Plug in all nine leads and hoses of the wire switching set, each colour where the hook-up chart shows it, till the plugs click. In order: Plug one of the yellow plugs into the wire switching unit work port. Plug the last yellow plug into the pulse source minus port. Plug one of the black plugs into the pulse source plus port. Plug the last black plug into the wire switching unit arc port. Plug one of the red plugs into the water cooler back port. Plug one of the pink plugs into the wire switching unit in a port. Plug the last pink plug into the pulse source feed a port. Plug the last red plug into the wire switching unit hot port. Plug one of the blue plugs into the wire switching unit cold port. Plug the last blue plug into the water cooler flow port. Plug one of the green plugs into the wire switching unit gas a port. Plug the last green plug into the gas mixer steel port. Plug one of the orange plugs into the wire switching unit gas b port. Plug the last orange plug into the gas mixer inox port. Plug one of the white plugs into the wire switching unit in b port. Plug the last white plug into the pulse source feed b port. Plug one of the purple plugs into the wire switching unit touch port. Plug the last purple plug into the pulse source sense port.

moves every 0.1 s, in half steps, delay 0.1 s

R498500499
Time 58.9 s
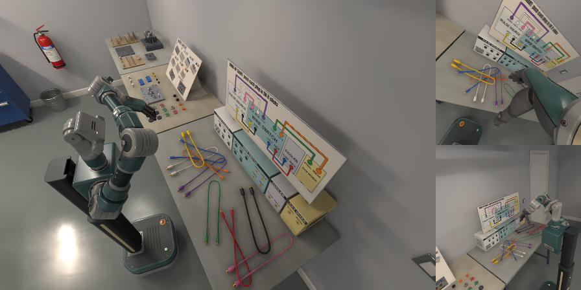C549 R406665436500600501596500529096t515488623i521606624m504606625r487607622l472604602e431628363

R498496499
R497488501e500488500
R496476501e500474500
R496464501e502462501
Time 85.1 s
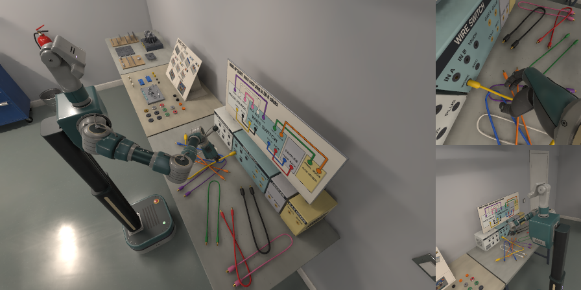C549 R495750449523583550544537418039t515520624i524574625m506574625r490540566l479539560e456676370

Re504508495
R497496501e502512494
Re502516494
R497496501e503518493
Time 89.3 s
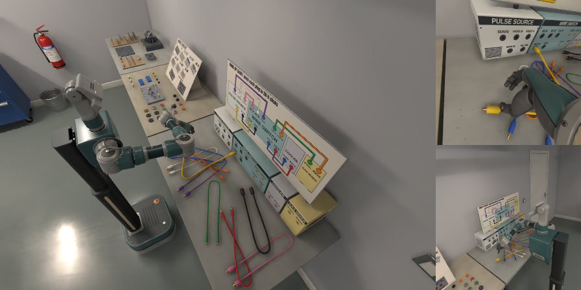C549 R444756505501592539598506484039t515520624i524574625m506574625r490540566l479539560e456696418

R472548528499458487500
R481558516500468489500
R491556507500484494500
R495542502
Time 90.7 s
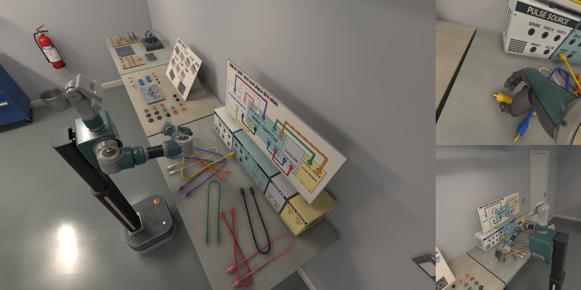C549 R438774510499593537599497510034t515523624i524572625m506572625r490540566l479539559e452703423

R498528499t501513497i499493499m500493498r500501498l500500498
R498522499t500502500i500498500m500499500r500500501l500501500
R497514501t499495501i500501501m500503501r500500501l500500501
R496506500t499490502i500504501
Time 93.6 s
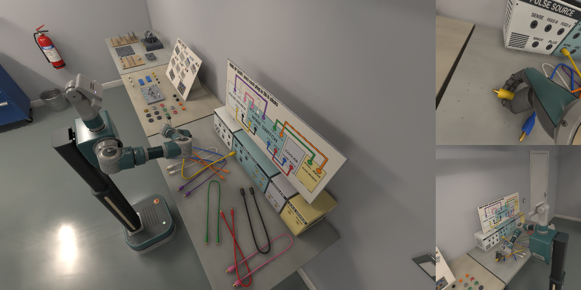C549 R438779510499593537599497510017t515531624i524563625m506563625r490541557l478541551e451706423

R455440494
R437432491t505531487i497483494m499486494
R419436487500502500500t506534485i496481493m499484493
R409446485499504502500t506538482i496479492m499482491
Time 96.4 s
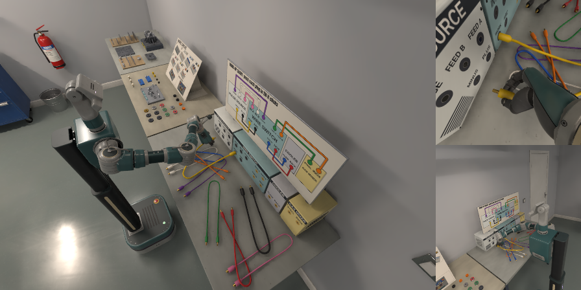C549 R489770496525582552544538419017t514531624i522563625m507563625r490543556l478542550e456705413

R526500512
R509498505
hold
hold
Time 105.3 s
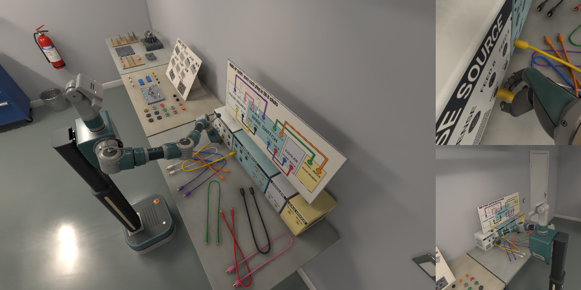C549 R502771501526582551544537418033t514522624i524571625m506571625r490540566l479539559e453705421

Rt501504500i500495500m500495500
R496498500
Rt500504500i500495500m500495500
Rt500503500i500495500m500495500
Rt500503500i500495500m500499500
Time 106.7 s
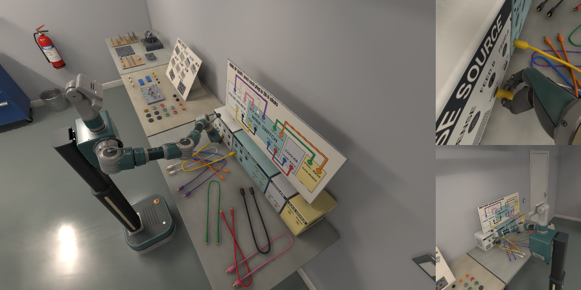C549 R502771501527582551544537418017t515531624i524562625m506563625r490540561l479540555e453705421

hold
R499500502r500501497l500500498
R505498504
R509498505
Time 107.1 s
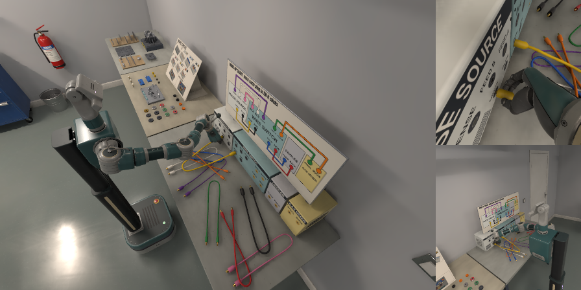C549 R502771500526582551544537418016t515531624i525562625m507563625r490541558l479540553e453705421

R512498507t505537482r499501498l500501499
R514498507
R517498511
R521498512r500501499l500501499
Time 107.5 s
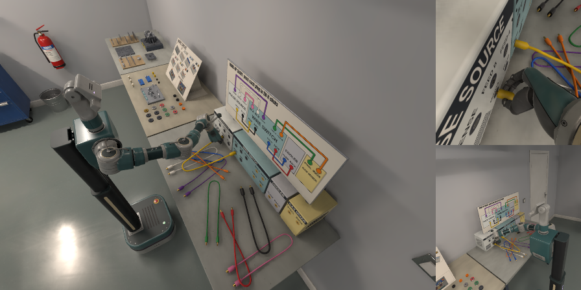C549 R503771501526582551544537418016t513531623i524562625m507563625r490542556l478541552e452705422

R525498514
R527500514
R523500513
hold
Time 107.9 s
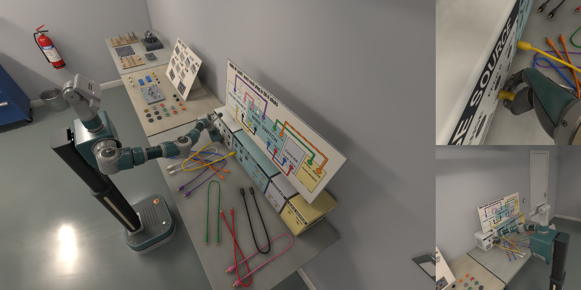C549 R504771501526582551543537418016t509531623i524561625m507563625r490543556l478542551e451705425

hold
R507498505t507526490i498487495m499487494
R497498501t502506499i499497499m500497499
R497498501t500499500i500501500m500501500
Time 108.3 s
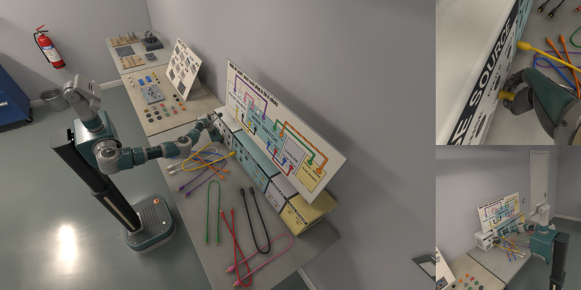C549 R504771501526582551543537418017t510530623i524561625m506563625r490543556l478542551e451705424

R497498501t500499500i500501500m500501500
Rt500499500i500502500m500502500
R494494498t500498500i500502500m500502500
R489482496t502493500i500507500m500507500r500499502l500499501
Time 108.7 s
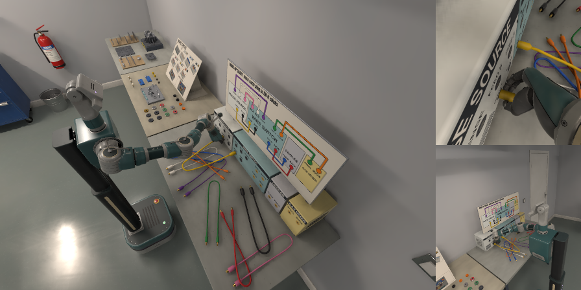C549 R504771502526582551544537418022t509528623i524564625m507566625r490543556l478542551e452705423

R480466490t503497500i500505500m500504499r500497503
R466448483t504494501i500508501m500507500r500498506l501498505
R450440473t504496500i500505500m500504500l501499504
R432444464t503497500r500500503l501498504
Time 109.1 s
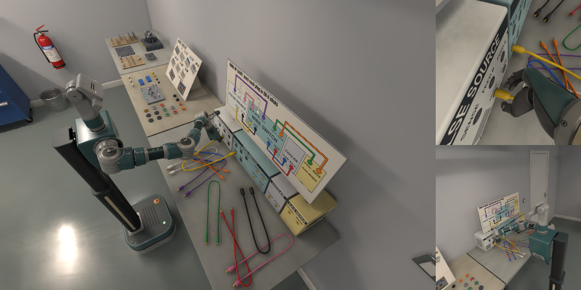C549 R499762499527581551544537418035t512522624i524572625m507573625r490540560l478540554e455702418

R420454457t502499500i500501500r500500502l501499503
R418462456r500500502
R425468461r500500502l500500502
R440476471r500500502
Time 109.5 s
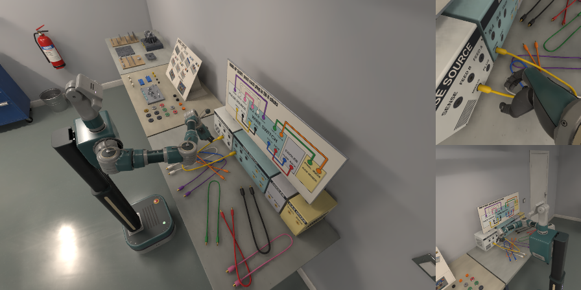C549 R483753490527581552544537418039t515520624i524574625m507574625r490540564l479539558e459697407

R458484480r500500502l500500501
R476492491l500500501
hold
R496498500
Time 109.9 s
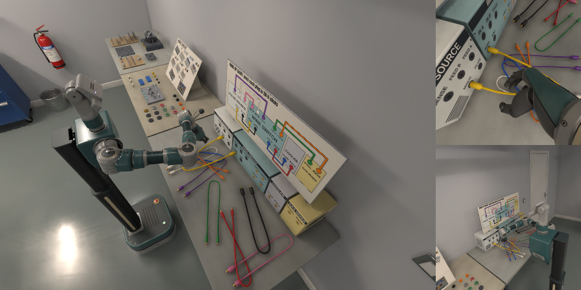C549 R476750486526582552544537418039t515520624i524574625m507574625r490540566l478539559e460696403

hold
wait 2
B501497500
B506489500
B512477500
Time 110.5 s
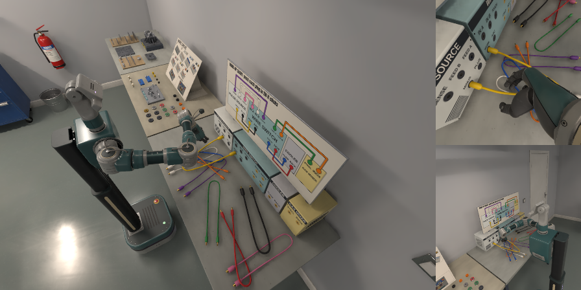C549 R476750486526582551544537418039t515520624i524574625m507574625r490540566l478539559e460696403

R503502497 B518465500
B522457499
B524452499
B524452500
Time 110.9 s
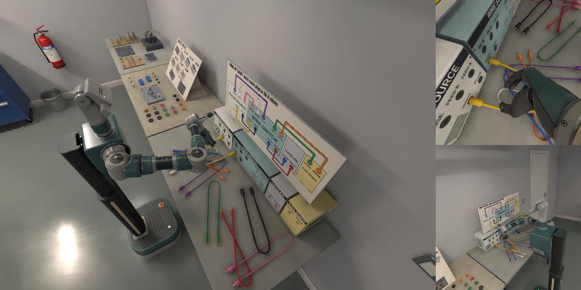C549 R491750476526582551544537418039t515520624i524574625m507574625r490540566l478539559e472696395

B523455500
B519462500
B514472500
B508484500
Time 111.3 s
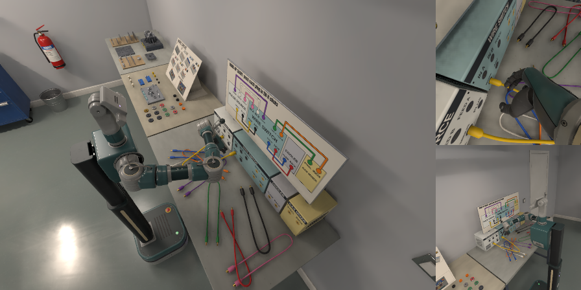C549 R508750464526582551544537418039t515520624i524574625m507574625r490540566l478539559e490696382

hold
hold
hold
hold
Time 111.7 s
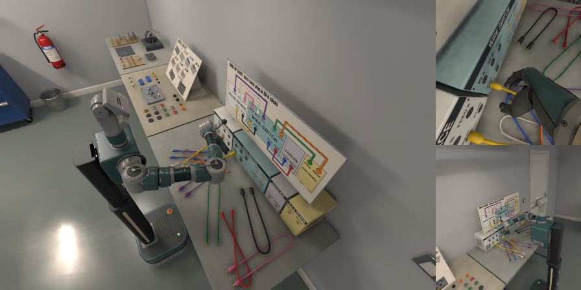C549 R509750463527582551544537418039t515520624i524574625m507574625r490540566l478539559e493696380

hold
hold
hold
hold
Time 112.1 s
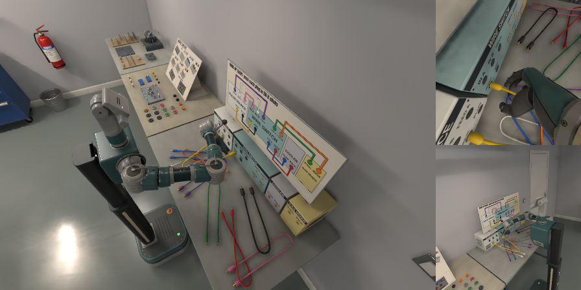C549 R510750463526582551544537418039t515520624i524574625m507574625r490540566l478539559e493696380

R505500481
R517502455
R529502423498494499500
R536504404496486499500
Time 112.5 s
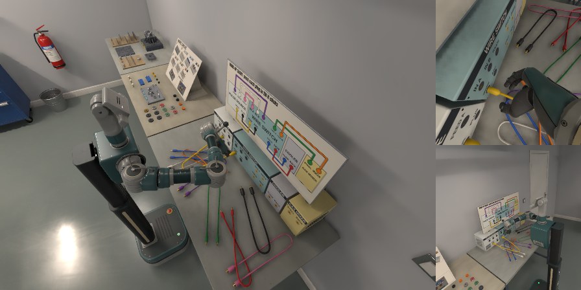C549 R512751456526582551544537418039t515520624i524574625m507574625r490540566l478539559e494695375

R540504393491472497500
R538504392487458495500
R533502399486452493500
R529502406486452491500
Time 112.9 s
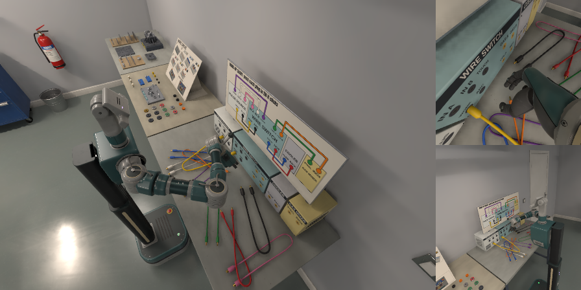C549 R521752433517585550563530429039t515520624i524574625m507574625r490540566l478539559e494693351

R524504413486452491500
R522506418487452489500
R520506422488452487500
R519508426488450487500
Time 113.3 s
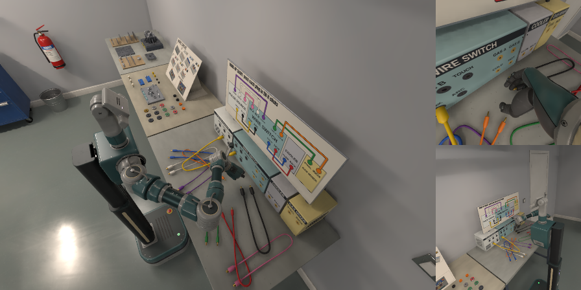C549 R526753415506589546587519453039t515520624i524574625m507574625r490540566l478539559e487690328

R519510432490450486500
R520514441493452485500
R522520453493452485500
R524528464493452485500
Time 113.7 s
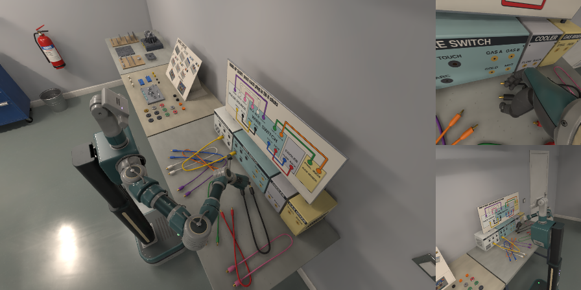C549 R530756401500591541599507486039t515520624i524574625m507574625r490540566l478539559e477690311

R525544479497458486500
R524556492499466487500e504508506
R515556499499480491500
R506546502
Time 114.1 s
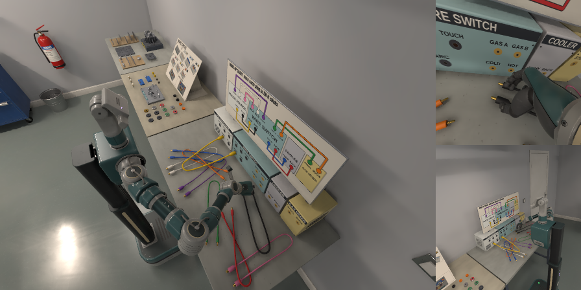C549 R536766397497593537599497515039t515520624i524574625m507574625r490540566l478539559e474691308

R499528502
hold
R497500501500500500500
hold
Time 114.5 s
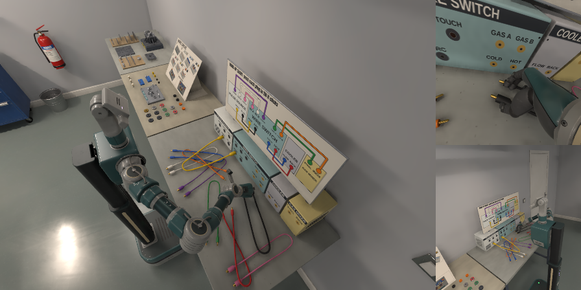C549 R536771397497593538599496516039t515520624i524574625m507574625r490540566l478539559e476693310

hold
hold
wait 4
R493510502i500499500
R490522503t501508499i499496499m500496499r500500499l501501499
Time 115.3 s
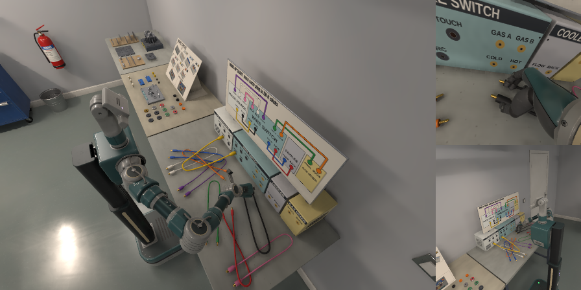C549 R536771397497593538599497516039t515520624i524574625m507574625r490540566l478539559e476693310

R492530504t500502500i500498500m500498500r500500501l501500500
R495530502t500505500i500497500m500498500r500501500
R497526501t501514497i499492498m499493498r500501498l500500498
R498520499t500501500i500499500m500499500r500500499l500501500
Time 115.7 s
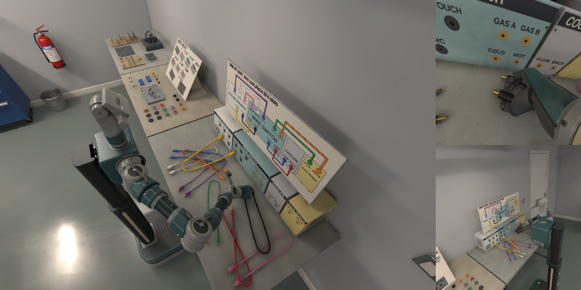C549 R535778397497593537599497516031t515525624i524570625m506572625r490540566l479539559e477695311

R496512500t500495501i500503501m500501501r500499501l500500501
Rt499491502
R496504500500498500500r500500501
R497504501t500499500m500503502
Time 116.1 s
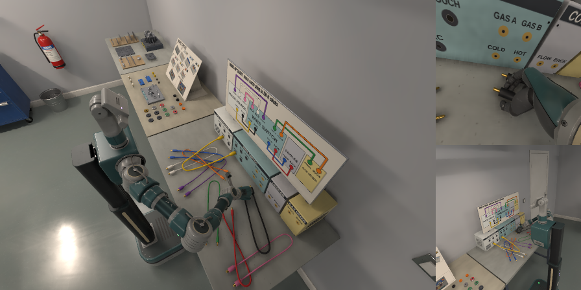C549 R535779397497593538599496516031t515523624i523571626m506569624r490540566l479539560e477697312

Rm500504502
Rt500504500i500496500m500501502
Rt500505500i500494500m500498502
Ri500494499m500497501
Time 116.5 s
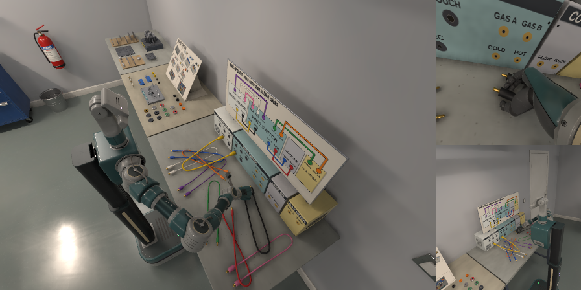C549 R535779397497593538598496517028t515525624i523569626m506568624r490540566l479539560e477697312

Rt500504500i500494500m500496501
Rt500504500i500494500m500496501
Rt500499500i500501500m500496501
Ri500501499m500495500
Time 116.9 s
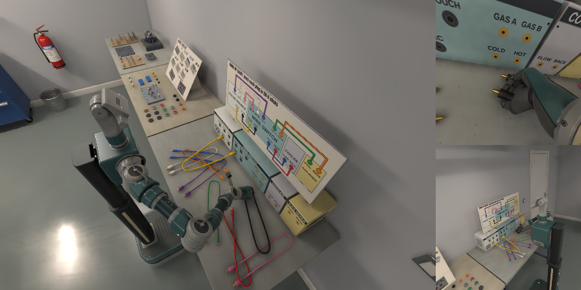C549 R536779397497593538598496517021t515528625i524564626m506564625r490540566l479539560e477697312

Rt500508498i499494498m500497499
Rt502525492i498485496m499491496r500500498l500501498
Rt504538483i497480493m499485492r500500497l501500497
Rt505541480i497478491m499482491r500500497l501500497
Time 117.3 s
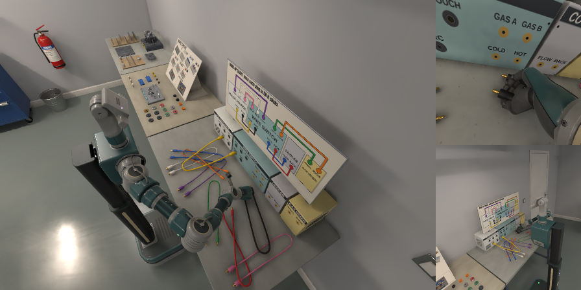C549 R536779397497593538598496517018t515529624i523562625m506563625r490540565l479539559e477697312

Rr500500497l501500497
Rt505539481r500500497
R496500500r500500497l500500498
R496498500r500500497l500500498
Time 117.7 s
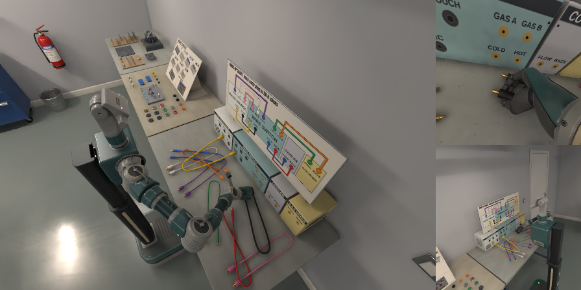C549 R536779397497592538598496517017t515530624i526561625m508563625r490540561l479539555e477697312

hold
R496498500t505533485i495482493m497485493r500501497l500501498
Rt505529489i495485495m497487495l500501498
R497498501
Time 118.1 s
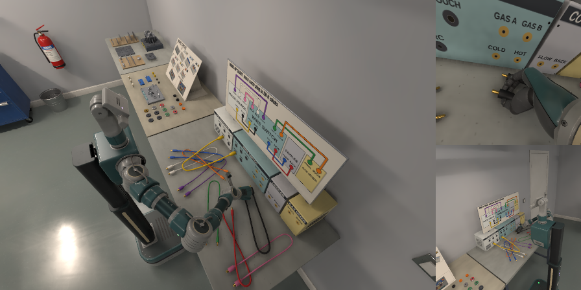C549 R535779397497593538598497517017t515530624i525562625m507563625r490540558l479540553e477696312

Ri497484494r499501499l500501499
R497496501
R497470501
R498438499r500502499l500501499
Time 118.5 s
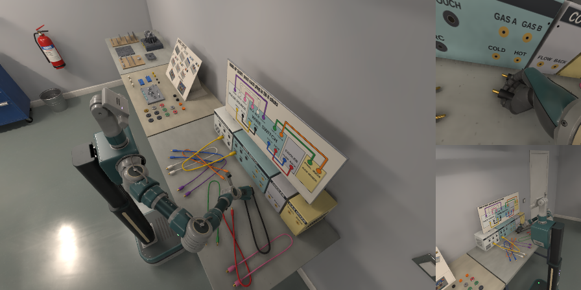C549 R535779397496593538598497517017t515530624i524562626m506562625r490541557l478541551e477696312

R499414497
R497404497t505531487i497483493m499487493
R496396499t505535484i497481492m499485492
R496394499t506538481i496479491m499483491
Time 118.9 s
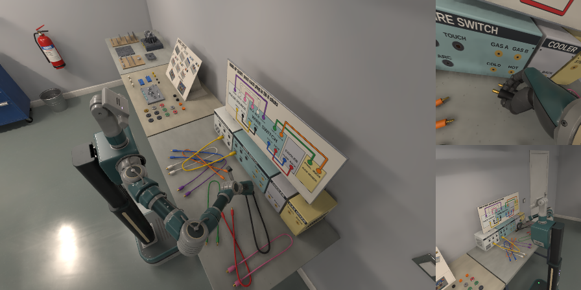C549 R535760396497593538598496517017t515529624i524562625m506562625r490543556l478542551e474690307

R497394497t506540480i496478491m499483491
R497394497
R496394499500502500500
R494394498499504502500e491474495
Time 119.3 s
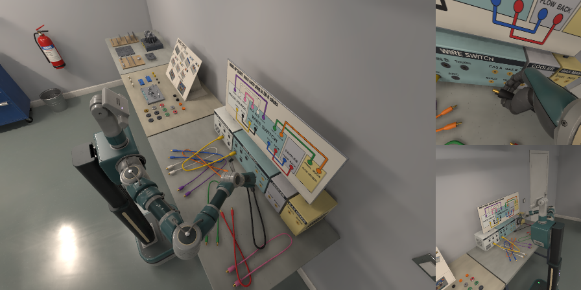C549 R535738396497592538599496517017t515530624i523562626m505562625r490543556l478542550e470686303

R487396501499508502500e493470495
R480398508499512502500e501478503
R464410523499518502500e509482510
R446426542500520504500e519476522
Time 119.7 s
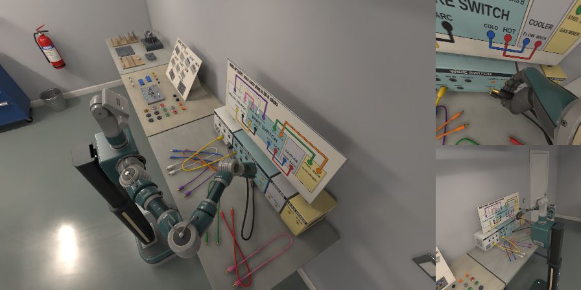C549 R533717396499592538600498509017t515530624i523562626m505562625r490543556l478542550e469680302

R433448560500522504500e530472535
R427468571500522504500e538468548
R425482575501520503500
R426488577501520503500
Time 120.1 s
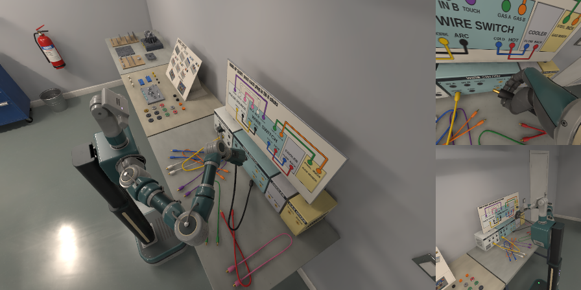C549 R519707409502592540600501493017t515530624i523562626m505562625r490543556l478542550e475675309

R426496577501520503500
R426502579501518503500t505539481i497476490
R426508579500518504500
R426514577500520504500e535468611
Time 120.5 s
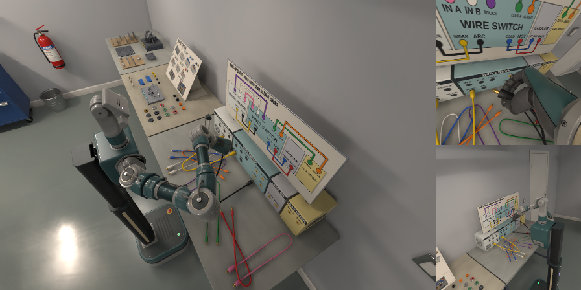C549 R504707425506591540598502479017t515530624i527561625m505562625r490543556l478542550e485668327

R429522576503522503500e527470617
R430532574503522503500e520482623
R436546570503524503500e517504626
R442558564503528503500e507506624
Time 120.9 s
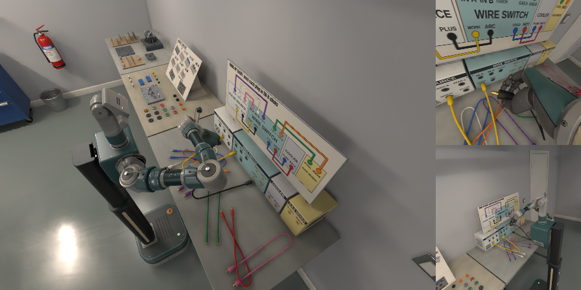C549 R490712441510591541593506464016t514529624i529558625m505563625r490543556l478542550e491662352

R454574553503532503500t508540480m500482491e498506614
R465584547505532504500e491510603
R482592538505534504500t509540480i490479490e490520590
R496594533505536504500e493542576
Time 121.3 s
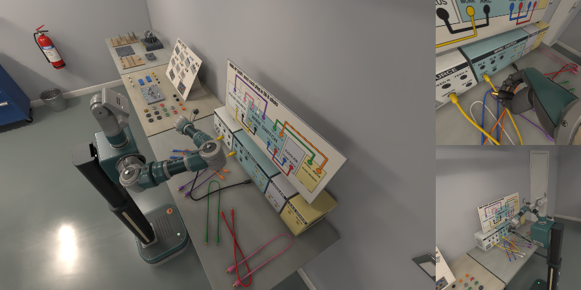C549 R482729453517590541582509444017t514529624i530558625m507563625r490543556l478542550e491663377

R511590538507538503500e495560566
R527582547507540503500e492564561
R542566558507540503500t510541480i491478489
R550550568506538500500
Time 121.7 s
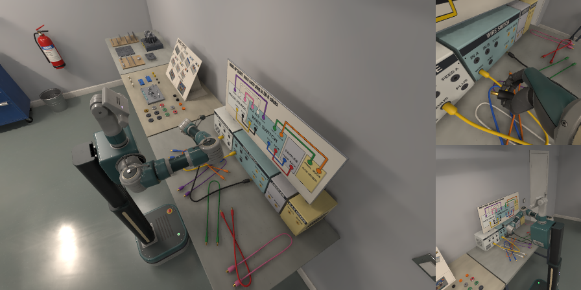C549 R487748461527588538563514423017t514529624i529558625m507563625r490543556l478542550e490674393

R550550568504528500500
R547558562504518500500i499478490m499484492
R543570550i501479491m500486494e478566537
R537574539502502501500e480566531
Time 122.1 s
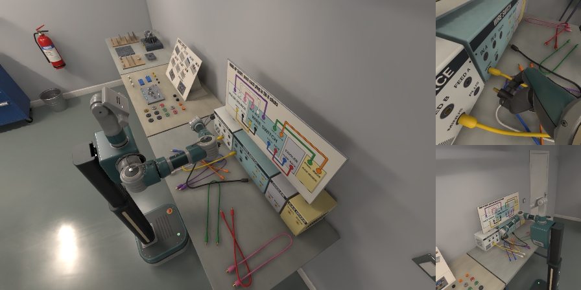C549 R499760475534587535547517414016t519529624i518562625m505559624r490543556l478542550e485685405

R533558527t502540480i502477490m500488494e483556523
R528534521e488548510
R519512513t500540480i497475489e492532504
R505506504m499484492e496524499
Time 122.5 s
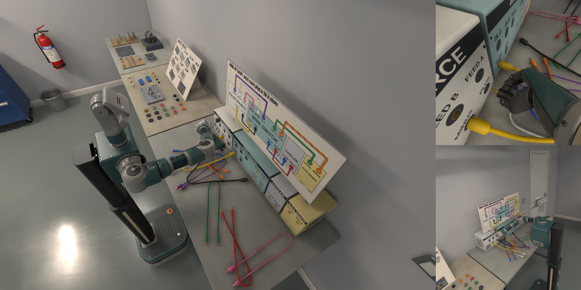C549 R506771481533587535547517413017t518530624i527561625m507562625r490543556l478542550e481697410

R500500500501500498500
Rt507539481i490478489m498481491
Rt510540481
hold
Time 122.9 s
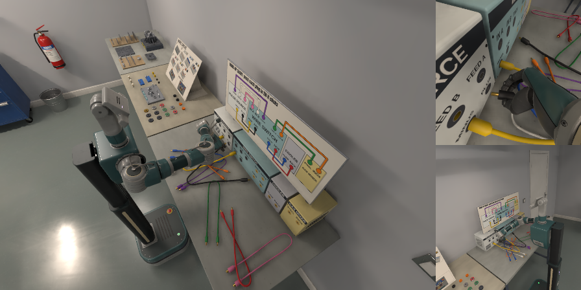C549 R506771481534587536547517413017t512530624i526559625m507564625r490543556l478542550e481700409

hold
Ri497477489
hold
hold
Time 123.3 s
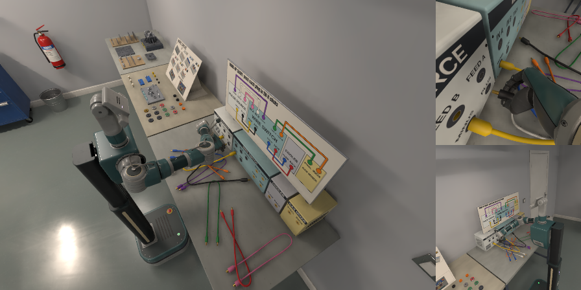C549 R506771481534587536547517413017t515530624i522561625m506562625r490543556l478542550e481700409

hold
hold
R501498503498508506500e492514510
R505498504494516511500e483526517
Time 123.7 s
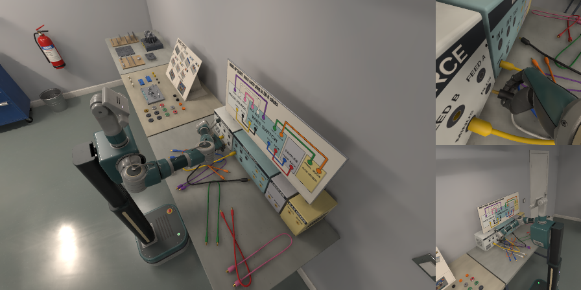C549 R506771481534587535547517413017t515530624i522561625m506562625r490543556l478542550e481700409

R507498505493518512500e479530522
R507498505494514511500e479524522
R503498503495508507500e484514515
R500498500499504504500
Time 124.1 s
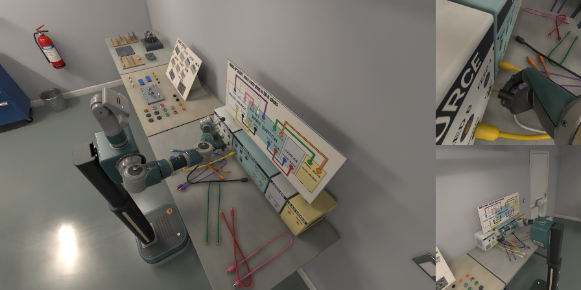C549 R508771482529591528535517408017t515530624i522561625m506562625r490543556l478542550e477705413

hold
hold
hold
hold
